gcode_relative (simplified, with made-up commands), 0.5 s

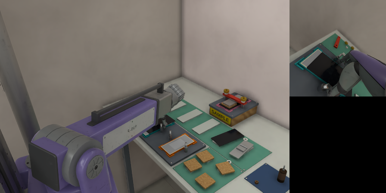R 455 447 29, 0 0 -100, -25 97 0, 50, tips 15 0 122, 15 94 121, 7 36 86, -9 32 78, -18 32 70. Base. Camera 96 -514 766, 26 83 -50, 94 -34 -7

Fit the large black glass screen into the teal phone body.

G91 G1 X39.5 Y-10.2 Z12.7 A-1.4 B-0.3 C0.0 S49.8
